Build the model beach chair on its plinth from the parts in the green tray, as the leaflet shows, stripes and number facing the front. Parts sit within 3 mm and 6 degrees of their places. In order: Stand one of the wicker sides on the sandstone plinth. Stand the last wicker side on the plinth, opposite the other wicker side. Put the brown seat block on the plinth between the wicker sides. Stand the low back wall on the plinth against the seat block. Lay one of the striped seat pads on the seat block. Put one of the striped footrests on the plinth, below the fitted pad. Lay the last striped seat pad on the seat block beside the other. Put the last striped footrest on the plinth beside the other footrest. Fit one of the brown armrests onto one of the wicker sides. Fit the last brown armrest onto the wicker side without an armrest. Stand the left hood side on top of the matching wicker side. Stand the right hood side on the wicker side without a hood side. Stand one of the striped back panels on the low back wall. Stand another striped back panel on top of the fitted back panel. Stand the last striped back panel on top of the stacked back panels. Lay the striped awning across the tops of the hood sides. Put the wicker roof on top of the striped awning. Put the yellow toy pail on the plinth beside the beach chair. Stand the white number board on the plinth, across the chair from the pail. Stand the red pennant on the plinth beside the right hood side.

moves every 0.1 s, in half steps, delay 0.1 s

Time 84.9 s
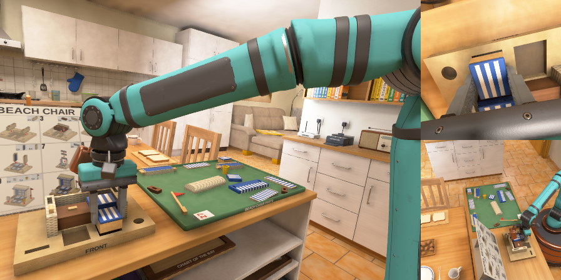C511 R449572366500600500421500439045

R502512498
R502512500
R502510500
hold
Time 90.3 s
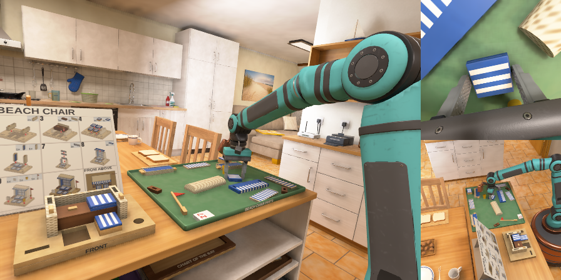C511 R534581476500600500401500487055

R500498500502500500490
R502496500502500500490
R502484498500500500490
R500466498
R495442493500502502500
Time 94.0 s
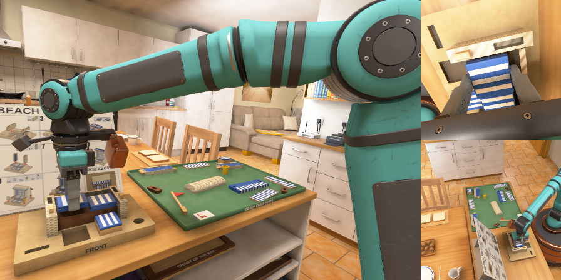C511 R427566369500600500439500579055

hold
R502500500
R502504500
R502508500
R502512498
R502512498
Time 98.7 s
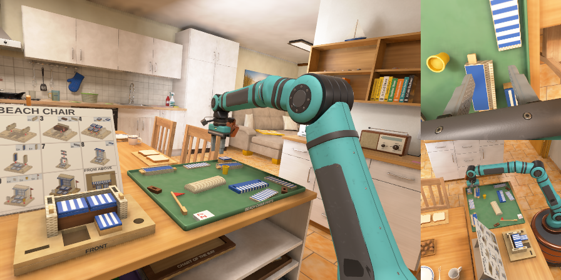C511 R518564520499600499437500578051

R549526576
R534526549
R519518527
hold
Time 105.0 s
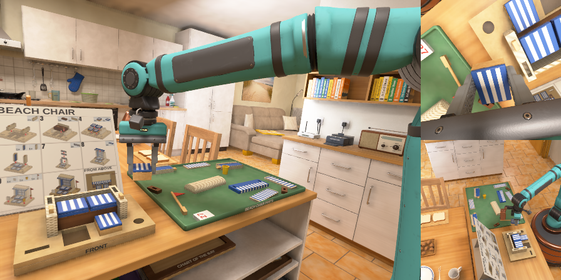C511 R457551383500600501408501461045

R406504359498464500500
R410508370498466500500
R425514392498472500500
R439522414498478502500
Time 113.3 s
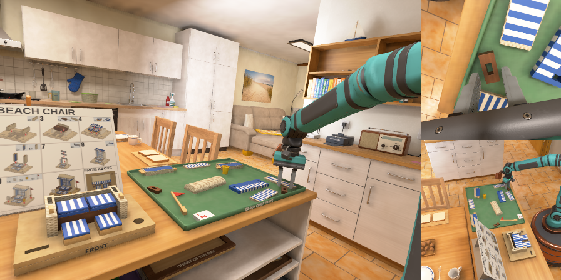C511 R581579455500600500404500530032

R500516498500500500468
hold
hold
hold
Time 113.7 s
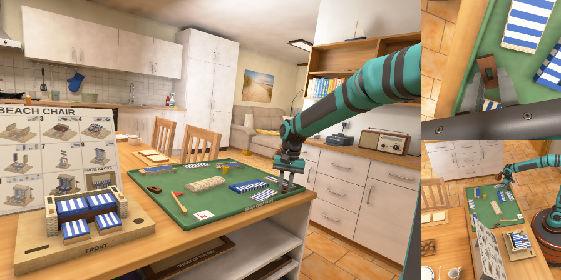C511 R580581455500600499404500530021

R500496498
R500484498
R495468497
R479444488502496500500
R456430474500492500500
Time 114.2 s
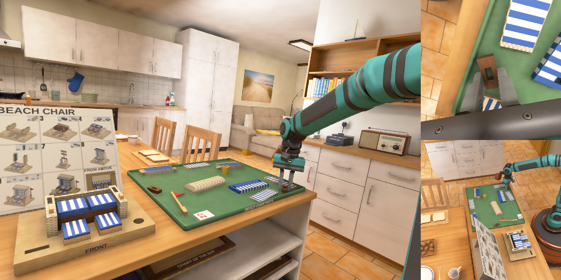C511 R580577455500600500404500529021

R422424454500484500500
R393428439500478500500
R370438427500472500500
R358448419500470502500
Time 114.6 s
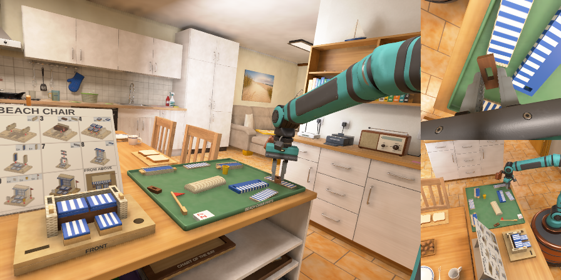C511 R565566446501600500402501519021

R354458416498470502500
R351464414498470502500
R349468412498468502500
R349472412498468502500
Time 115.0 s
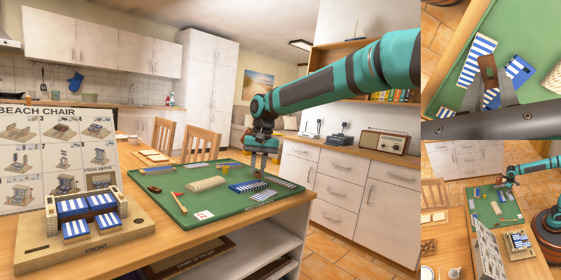C511 R541559433501600500400501502021

R349474412498468502500
R349478412498468502500
R347482413498468502500
R347484411498468502500
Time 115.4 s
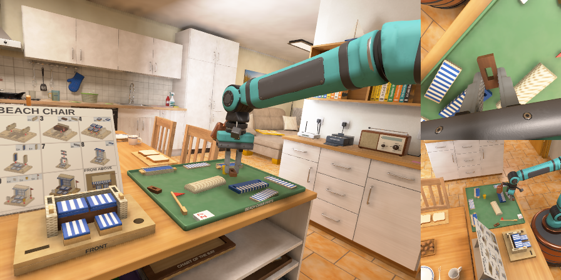C511 R517556419501600501401501484021

R347486411498468502500
R347488411498468502500
R347490413498468502500
R347494413498468502500
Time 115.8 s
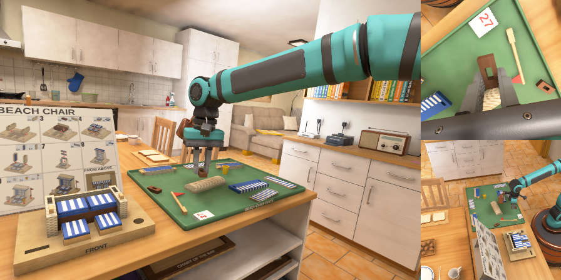C511 R493554405501600500406501466021

R347496413498468502500
R349502412498468502500
R354506416498470500500
R365510422500472500500
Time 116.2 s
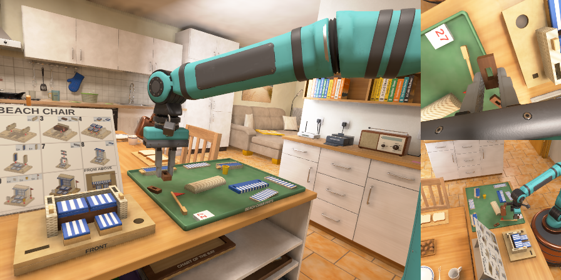C511 R468554392500600500413501450021

R383516432500476502500
R408520444498480502500
R438524463
R463524478
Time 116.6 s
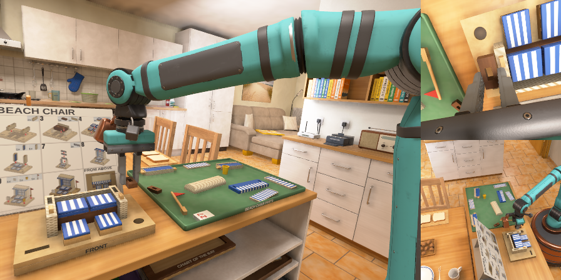C511 R452557382500600500420500440021

R484518491
R495510495500498500500
hold
hold
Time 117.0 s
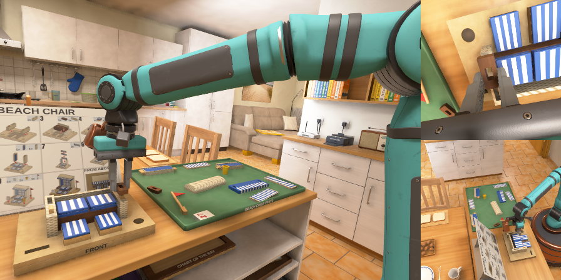C511 R449560381500600500421500439021

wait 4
R504496499
R506496499
hold
hold
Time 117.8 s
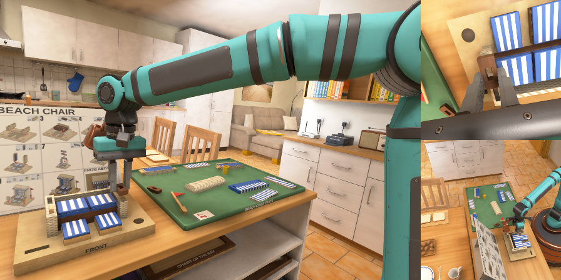C511 R450560381500600500421500439021

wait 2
R502500498
R502504498
R502510498
R502512500
R502512500
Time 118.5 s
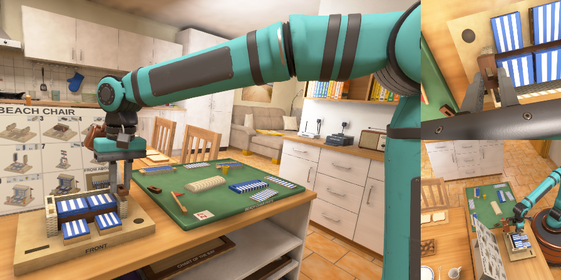C511 R450561381500600500421500439021

R502512500
R502512498
R502512498
hold
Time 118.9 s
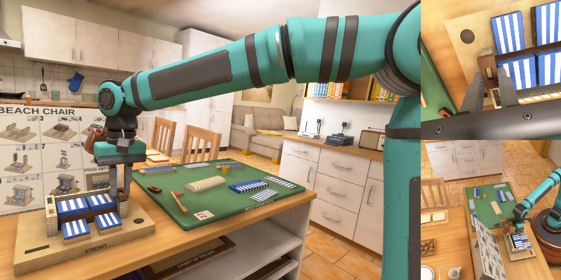C511 R450564381500600500421500439021

hold
hold
R502498500500500502510
R502498500500500502507
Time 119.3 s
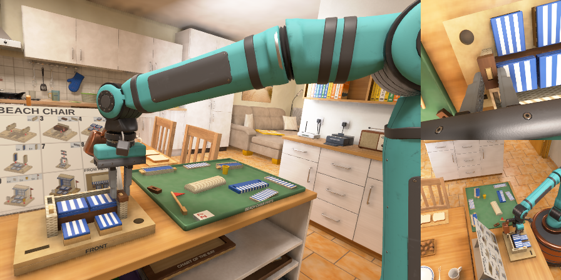C511 R450564381500600500421500439029

hold
hold
R502492498
R504480497
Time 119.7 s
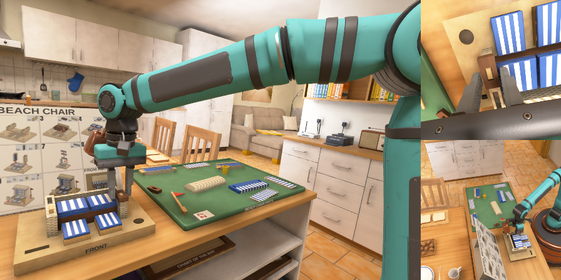C511 R450564381500600500421500439028

R504464497500500498500
R504448499
R503440504498494500500
R505446513494482503500
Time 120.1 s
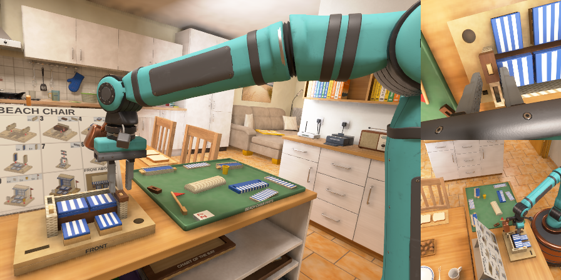C511 R450558381500600500421500439028

R508456529491464508500
R513472548486444513500
R516484564483426517525
R518494576482412524500
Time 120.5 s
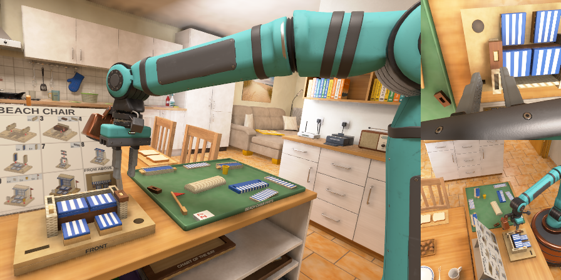C511 R451552388496600492440491420034

R520502584481402530500
R523510587482400534500
R523514589485398539500
R523518589488400543500
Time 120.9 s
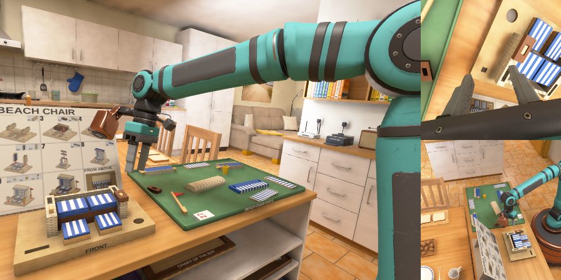C511 R454554401487597477493476403053

R523522587489400547500
R521528588491402551500
R521534588494406554500
R522540583496414556500
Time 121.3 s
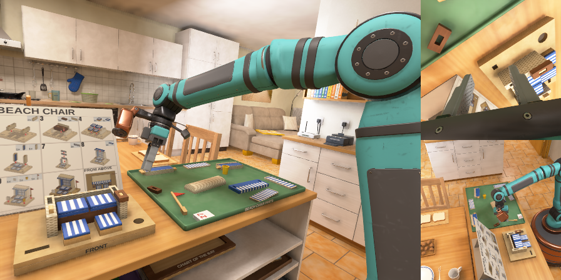C511 R457558416478590462551477417053

R520544576498424553500
R518548562500436545500
R513550548501450536500
R508544531501468524500
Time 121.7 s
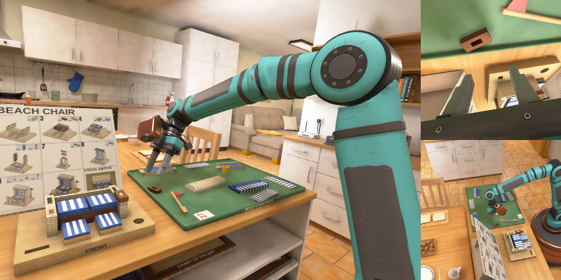C511 R460566427472583451582495443053

R505532517501482514500
R505518507
hold
hold
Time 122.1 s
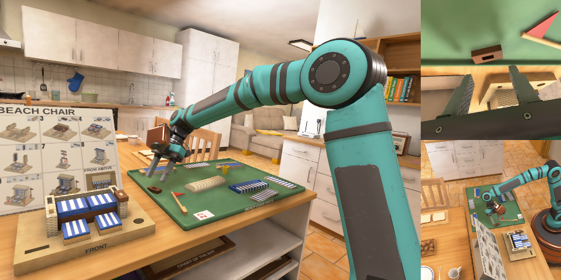C511 R460571429470581449587500450053

R502498498
hold
hold
hold
R502492500509500494460
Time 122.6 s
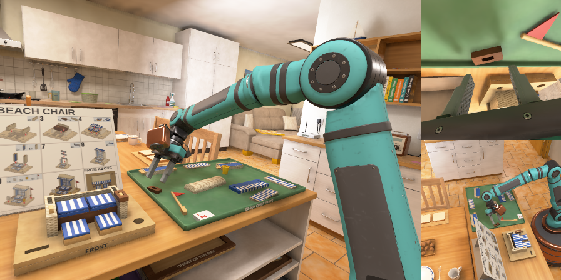C511 R460571429471581449587500450053

R502490500522500488460
R502492498542500476460
R502496498559500467477
R502500498568500461500
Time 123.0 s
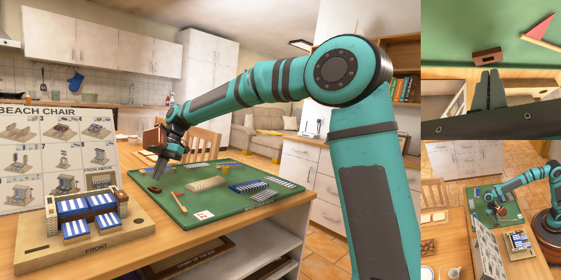C511 R460571429480591465587500450000

R502504500566500463500
R502508502553500470500
R502508502539500480500
R502506502
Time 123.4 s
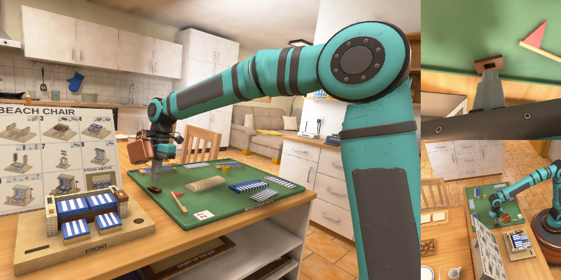C511 R460572430498600495587500450000

hold
R502500500504500497500
hold
hold
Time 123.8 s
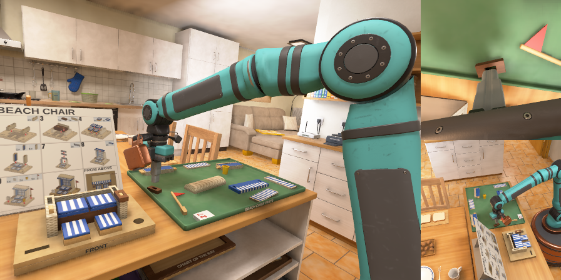C511 R460573430500600500587500450000

hold
R502510498
R502524498
R502532498
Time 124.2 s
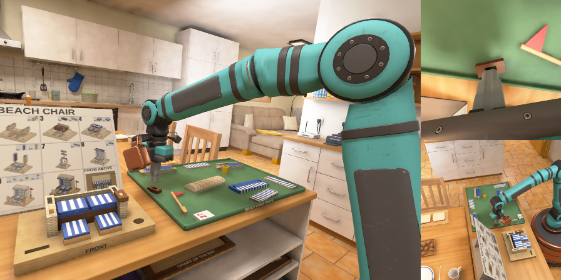C511 R460574430500600500587500450000

R502530498500498500500
R502520498
hold
R504502499
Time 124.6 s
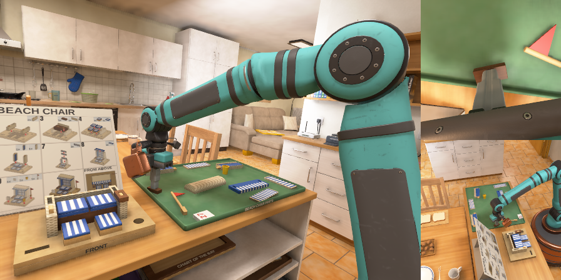C511 R460578429500600500587500451000

R506502501
R511502502
R514502501
R514502501
R513500502
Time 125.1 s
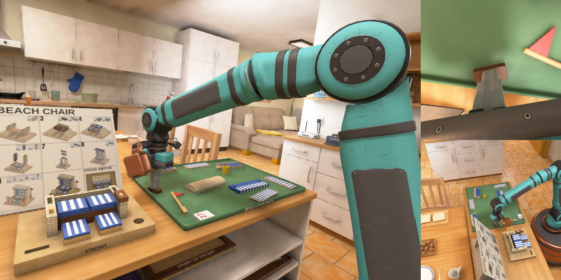C511 R461578430500600500587500451000

R508490500
R506476501
R502458500
R500450498500500500540
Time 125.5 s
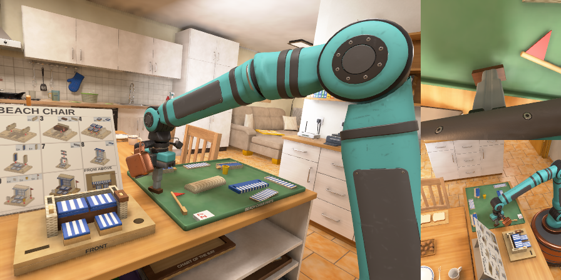C511 R462577430500600500587500451000

R497464496500500500540
R497484496500500502540
R500498498500500502539
hold
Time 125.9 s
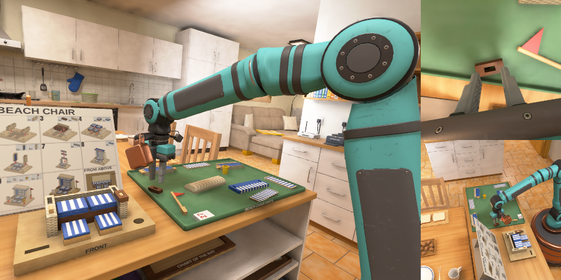C511 R462572430500600500587500451050

hold
hold
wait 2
R500506498500500500495
R500518498
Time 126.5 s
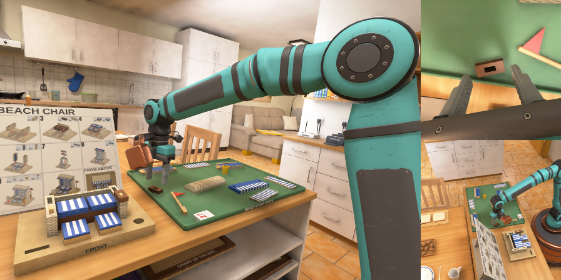C511 R462572430499600500587500451057

R498532498
R500540498
R502536498
R502528498
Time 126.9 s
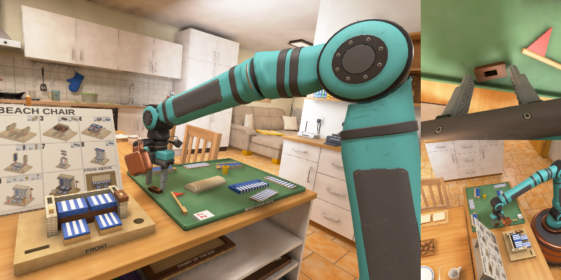C511 R461579430500600500587500451053

R502516500
R502506500500500500460
R502500500500500500460
R502498498500500500490
